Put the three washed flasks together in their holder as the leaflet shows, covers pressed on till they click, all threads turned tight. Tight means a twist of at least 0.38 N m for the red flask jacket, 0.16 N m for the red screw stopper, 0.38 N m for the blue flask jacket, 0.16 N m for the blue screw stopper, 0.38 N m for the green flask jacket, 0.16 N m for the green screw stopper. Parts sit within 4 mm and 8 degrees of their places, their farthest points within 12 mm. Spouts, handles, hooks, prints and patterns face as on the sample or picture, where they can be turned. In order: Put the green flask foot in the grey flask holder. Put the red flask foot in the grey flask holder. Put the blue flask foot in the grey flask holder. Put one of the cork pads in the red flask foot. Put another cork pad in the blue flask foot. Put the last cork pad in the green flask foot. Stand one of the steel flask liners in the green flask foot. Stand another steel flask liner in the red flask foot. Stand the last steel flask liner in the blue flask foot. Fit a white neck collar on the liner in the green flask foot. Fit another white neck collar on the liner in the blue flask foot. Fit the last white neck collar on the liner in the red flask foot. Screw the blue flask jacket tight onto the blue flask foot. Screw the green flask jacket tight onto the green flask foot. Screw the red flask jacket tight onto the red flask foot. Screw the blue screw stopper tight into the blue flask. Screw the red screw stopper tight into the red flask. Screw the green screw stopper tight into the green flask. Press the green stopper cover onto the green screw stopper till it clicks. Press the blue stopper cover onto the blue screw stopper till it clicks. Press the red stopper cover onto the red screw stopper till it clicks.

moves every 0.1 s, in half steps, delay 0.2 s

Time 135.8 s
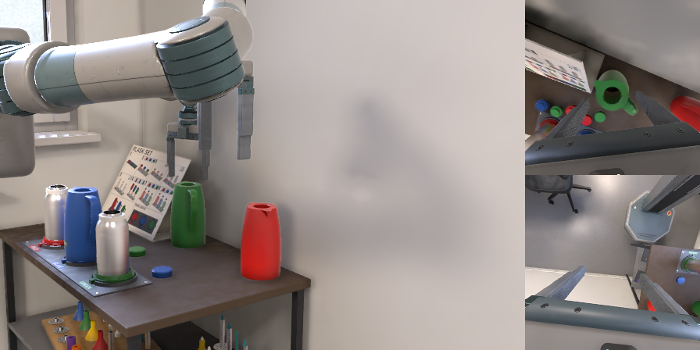C511 R484550555500600500442500582128e481505473 L443604763499600500593500463110e365513736

L497532501
L496548499
L496552499
L496544499
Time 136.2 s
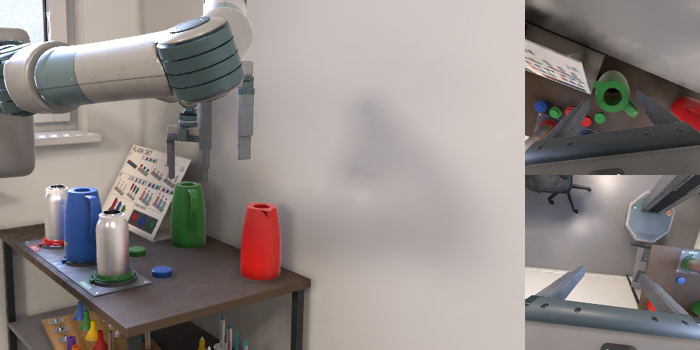C511 R484551555500600500442500582128e481505473 L443607763500600500593500463110e366516736

L497528501501500498500
hold
hold
hold
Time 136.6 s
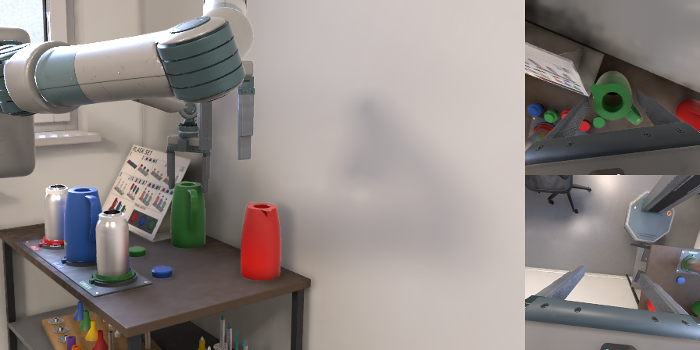C511 R484551555500600500442500582128e481505473 L443615763500600500593500463110e367520735

L498498499500500500460
L498498499500500500460
L498498499500500500460
L498498499500500500490
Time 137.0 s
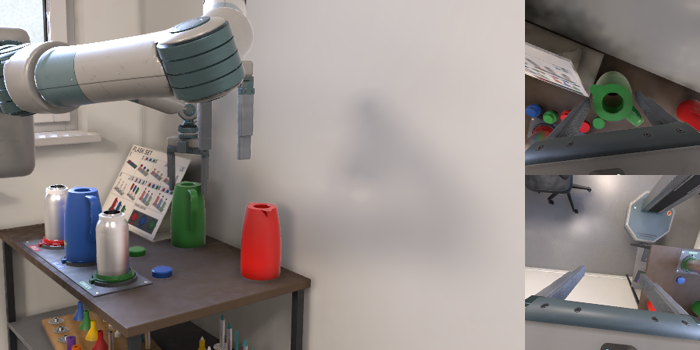C511 R484550555500600500442500582128e481505473 L443615763500600500593500463092e367520735

L496496499500500500490
L496482494500498500490
L492464486500492500500e492476504
L483444464500472500500e478456509
L473432441500450500500e461444513
Re504504506 L464426419500428500500e450440516
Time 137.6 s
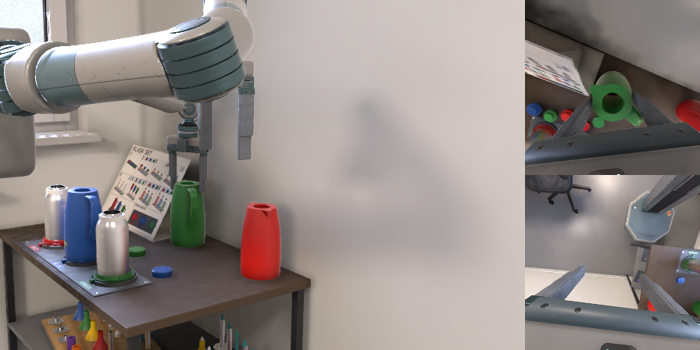C511 R485551555500600500442500582128e481505473 L443612762500600500594500466093e364516736

L456428410498414499500e448442513
L455430407498406499500e452448510
L457434408497400501500e460446505
L459436408497398501500
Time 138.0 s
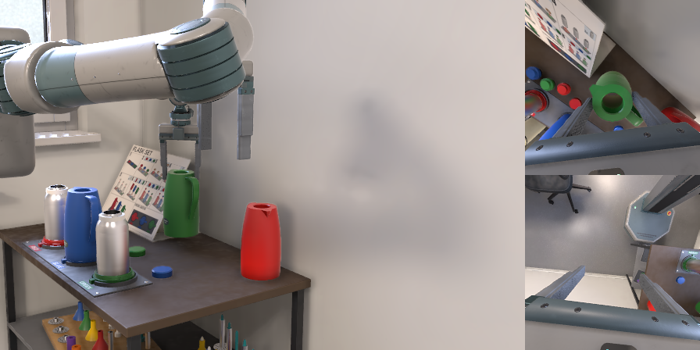C511 R484551555500600500442500582128e481505473 L437600749500600501600500508093e354505739

L460438411497394501500
L460440411500394500500e473458499
L459440413500392500500e476452496
L459440413497392501500e481452493
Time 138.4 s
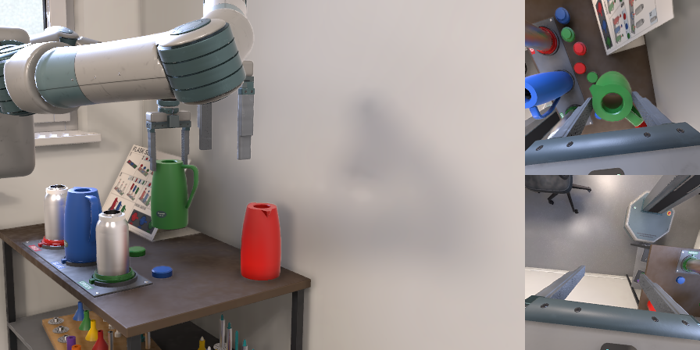C511 R484551555500600500442500582128e481505473 L430589733500600500576500565093e347497739

L461440413497390501500e484452492
L461440413497388501500e486454491
L461440413500386500500e490452488
L460438411498386499500e490450486
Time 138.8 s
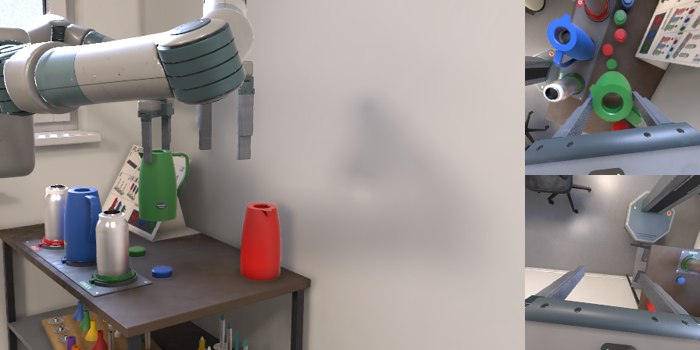C511 R484550555500600500442500582128e481505473 L423579718500600500520500598093e343488738

L459438408498386499500e494442481
L458436406498388499500
L457436403499388502500
L454436398497388501500
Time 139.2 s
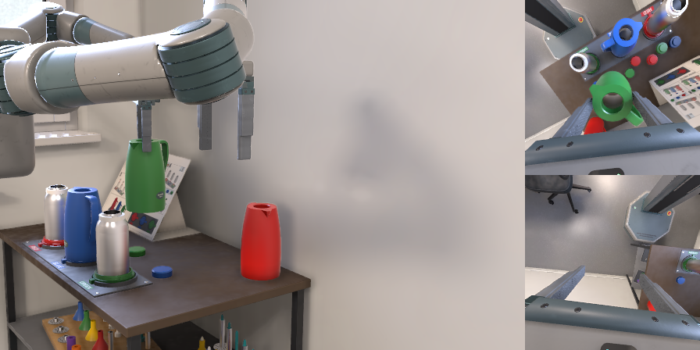C511 R484550555500600500442500582128e481505473 L417569703500600500453500588093e341478735

L452440393497388501500e507426464
L452452393498396499500e511424459
L454474398500410500500
L461500415499430502500
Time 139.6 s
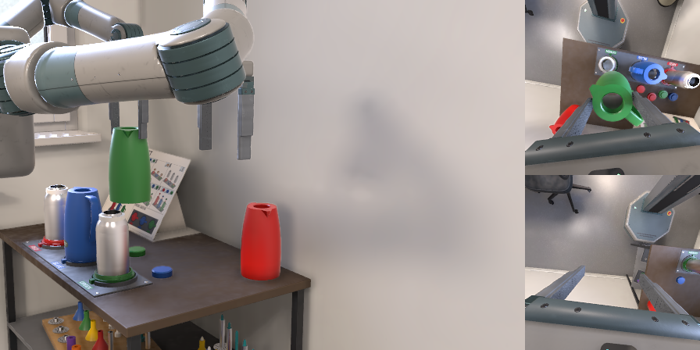C511 R484551555500600500442500582128e481505473 L409559685500600500408500540093e341466730

L474522444497456501500
L485528471497476501500
L493520489
hold
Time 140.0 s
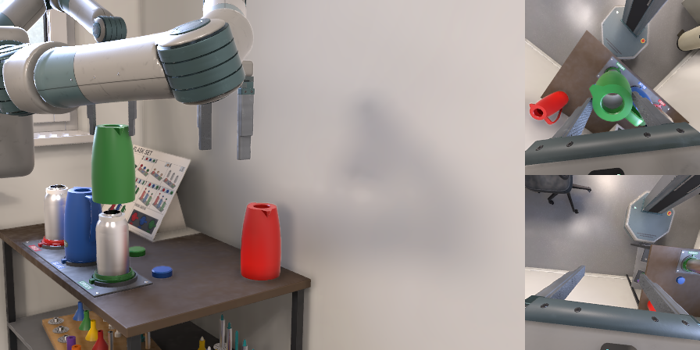C511 R485551554500600500442500582128e481505473 L403559672500600500400500501093e346460726

hold
hold
hold
L499512502
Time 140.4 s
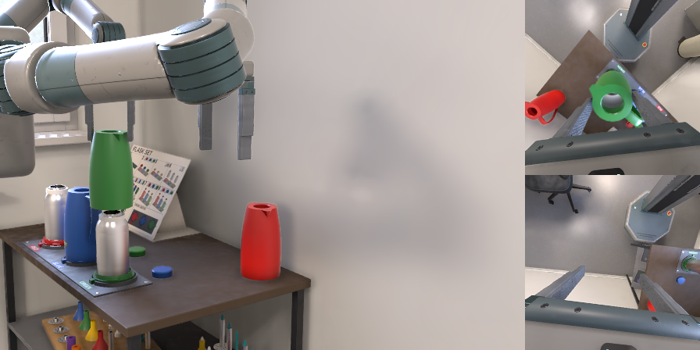C511 R484551555500600500442500582128e481505473 L403561671500600499400500499093e347461726

L499528504501500498500
L497548503
L497562503
L496580501e545542510
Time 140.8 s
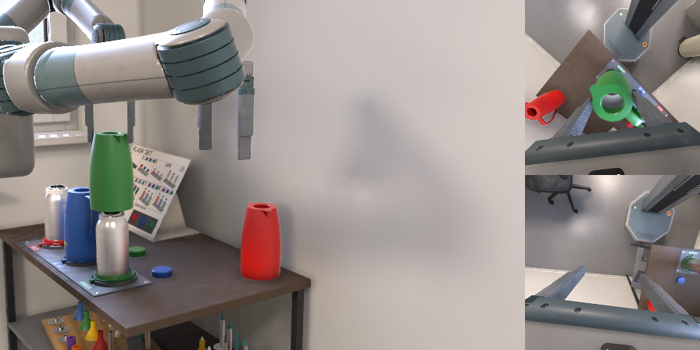C511 R484551555500600500442500582128e481505473 L403564671500600500400500499093e348463727

L496596501e548566520
L496608499e551600529
L496616499e543634539
L497614501500500500500e533640538
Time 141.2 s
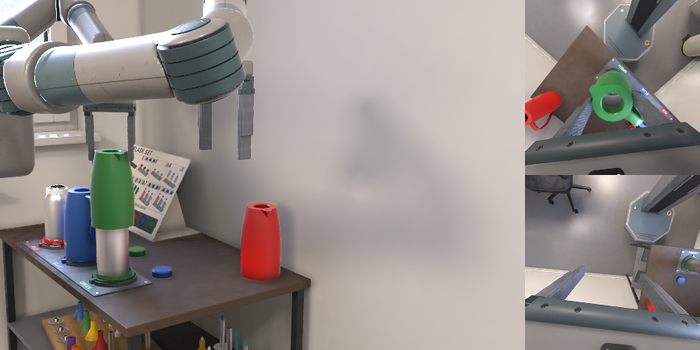C511 R484551555500600500442500582128e481505473 L403579671500600500400500499093e356474730

L496604501e521634531
L496584501e515606518
L496564499e505586515
L498544499e501566509
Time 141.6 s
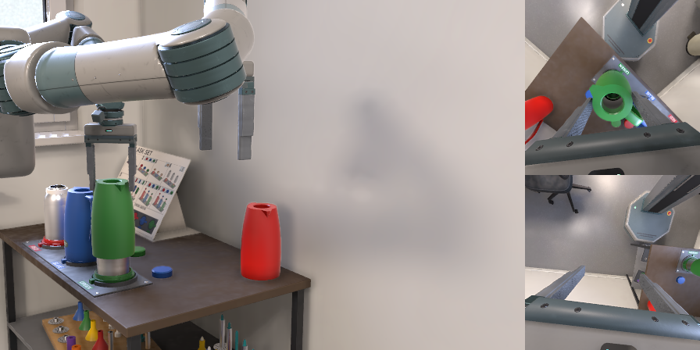C511 R485551555500600500442500582128e481505473 L403599672500600500400500499093e361497736

L496530499e498554506
L496520499
L497512497
hold
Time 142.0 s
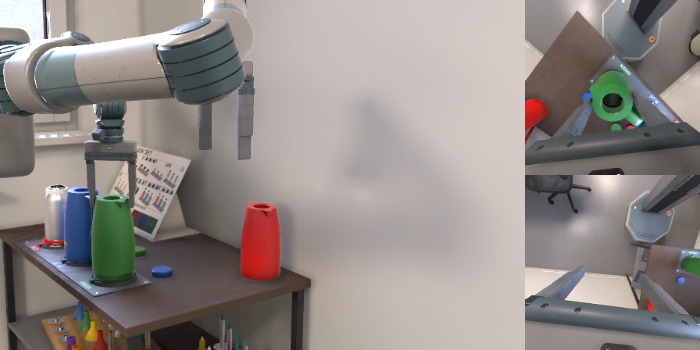C511 R484551555500600500442500582128e481505473 L403607671500600500400500499093e361507737

L499502497
hold
hold
L498502499500544500500
